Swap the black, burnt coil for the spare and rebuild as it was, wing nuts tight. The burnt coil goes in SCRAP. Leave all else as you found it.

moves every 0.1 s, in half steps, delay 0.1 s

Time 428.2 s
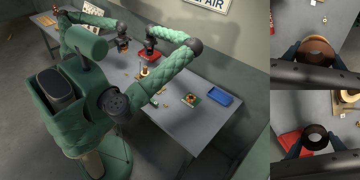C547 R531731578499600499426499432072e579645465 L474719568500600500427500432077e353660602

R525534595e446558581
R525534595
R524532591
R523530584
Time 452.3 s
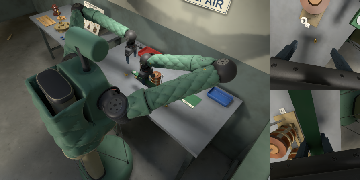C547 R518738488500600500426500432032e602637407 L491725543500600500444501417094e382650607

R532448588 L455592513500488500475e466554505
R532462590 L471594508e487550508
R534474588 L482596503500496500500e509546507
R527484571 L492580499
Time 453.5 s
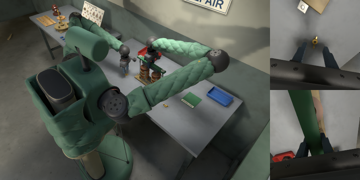C547 R530726521500600500426500432032e598635421 L478760548500600500454501411046e374668609

R501486496 L502496498
R501486496 L501496496
hold
hold
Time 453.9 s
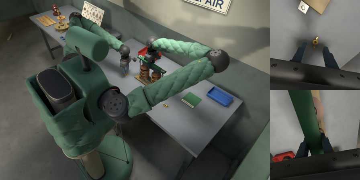C547 R530726521500600500426500432032e598635421 L478760548500600500454500411046e375668609

hold
R500494498
R499502496
R499508496
R499506496
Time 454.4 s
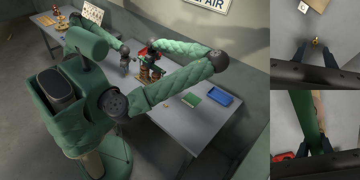C547 R530727521500600500426500432032e598636421 L478760548500600500454500411046e375668609

R499506496
R499506496
R499506496
R499502496e500512512
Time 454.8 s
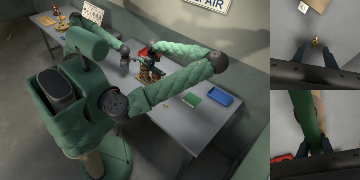C547 R530732521500600500426500432032e599638422 L478760548500600500454500411046e375668609

Re500506512
R500488498
hold
hold
R500500498500500500520
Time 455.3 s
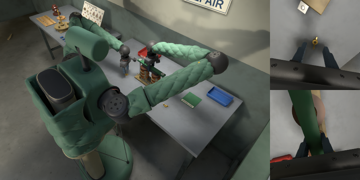C547 R530734521500600500426500432032e599639423 L478760548500600500454500411046e375668609

hold
hold
hold
hold
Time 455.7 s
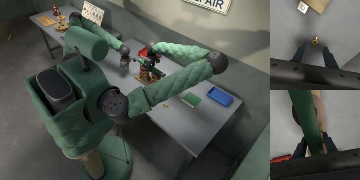C547 R530734521500600500426500432052e599640423 L478760548500600500454500411046e375668609

hold
R499490496e499498504
R499476496e498494500
R499454496e495484495
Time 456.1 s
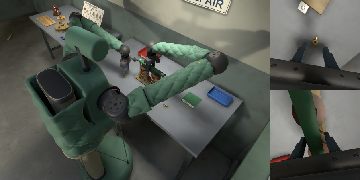C547 R530734521500600500426500432052e599639423 L478761548500600500454500411046e375668609

R499430496e492472489
R502420490500498500500
R508430474500496500500
R519452453500494500494
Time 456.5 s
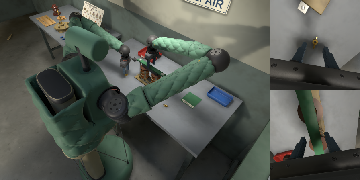C547 R530721521500600500427500432052e598633419 L478760548500600500454500411046e375668609

R528478431500490500500
R535500412500486500500e523518414
R538512405500486500500e522524406
R538516405500486500500e520530404
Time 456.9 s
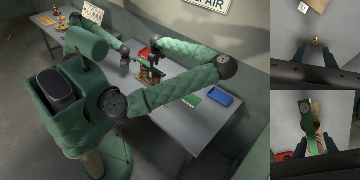C547 R536716507500600500432500427046e601632402 L478760548500600500454500411046e375668609

R537516407500486500500e518534402
R537518407500486500500e513538401
R538522405498484500500e510542395
R537532407498486500500e505546400
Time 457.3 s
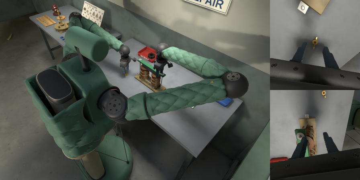C547 R543719490500600501439501421046e605639379 L478760548500600500454500411046e374668609

R535542414500488500500e502550405
R532554420500488500500
R528566429500488500500
R522578442498492498500
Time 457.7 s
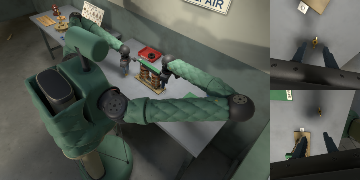C547 R552729469500600501449500414046e605649356 L478760548500600500454501411046e374668609

R515586455498494498500e503550469 L500498500
R512588470500494500500e504542485
R507588481e506542501
R504574487e508534511
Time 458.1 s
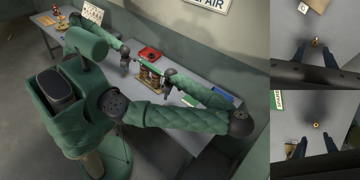C547 R556748459500600500454500411046e605661347 L479760548500600500454500411046e375668609

R499546494
R498524498
R498508500
hold
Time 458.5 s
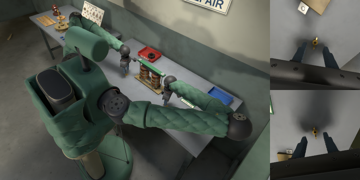C547 R557760457500600500454500411046e606666348 L479760548500600500454500411046e375668609

hold
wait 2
R498496500
hold
hold
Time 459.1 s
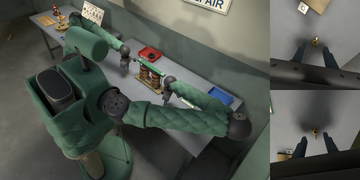C547 R557760457500600500454500411046e606666348 L478760548500600500454500411046e375668609

hold
R497508496500506500500 L498510498500502500500
R497522496500512498500 L498522498
R497536496500510498500 L500536498
R498544498500504500500 L500542498
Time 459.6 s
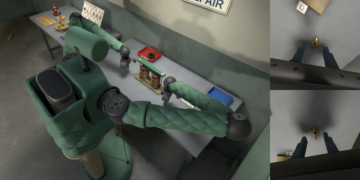C547 R557762457500600500451500413046e606667349 L478762548500600500454500411046e375669609

R500534498 L498534498
R498520498 L498518498
R498508498 L498506498
hold
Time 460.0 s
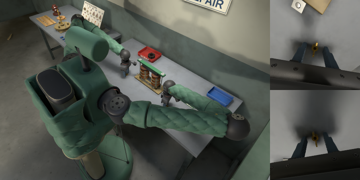C547 R557770457500600500449500414046e607671350 L478771548500600500454500411046e377673610

L500498500
R498498498500500500460 L500498500500502500460
R498498498500500500460 L500498498500502500460
R498498498500500500460 L500498498500500500460
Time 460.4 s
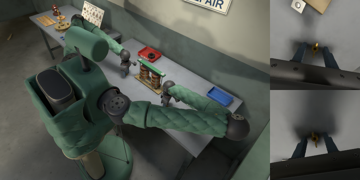C547 R557771457500600500449500414046e607672350 L478771548500600500453500412046e377673610

R500496500500500500468 L498498498500500500466
hold
R498498498
hold
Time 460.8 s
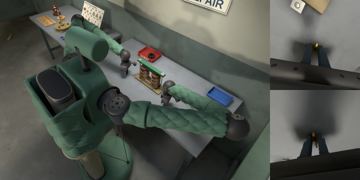C547 R557771457500600500449500414017e607671350 L478771548500600500453500412017e377673610

hold
hold
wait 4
R500482500e501488504 L498484500
R500462500e498478500 L498466500e500482498
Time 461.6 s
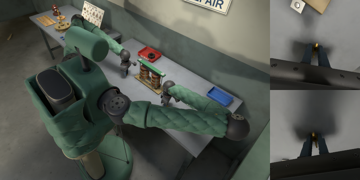C547 R556771457500600500449500414017e607672350 L478771548500600500453500412017e377673610

R498432498e495470491 L498440498e495470495
R498408498e492462485 L498416498e487466492
R497394505e491456491 L498402498e483464493
R496388515e492452503 L500396498e487460492
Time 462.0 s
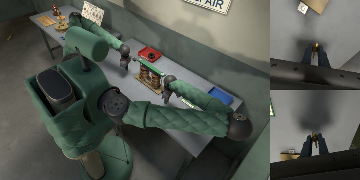C547 R557758457500600500449500414017e606665347 L478759548500600500453500412017e374667609

R494390529500498500500e497448523 L508396497e500456490
R494398543e500448540 L518398497e511456494
R493408562500498500500e504446566 L536402495e532454497
R489422574500496500500e507448584 L551414492e554452498
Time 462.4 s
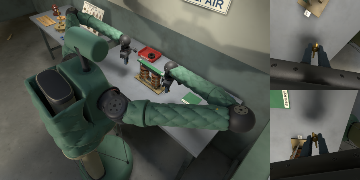C547 R556732465500600500449500414017e604654350 L481734548500600500453500412017e372658607

R487440589500496500500e507454602 L569430490e579452498
R484456597500496500500e507462612 L583446485
R484474597500496500500e505474613 L587468485
R486484593502496500500e502484607 L585482485
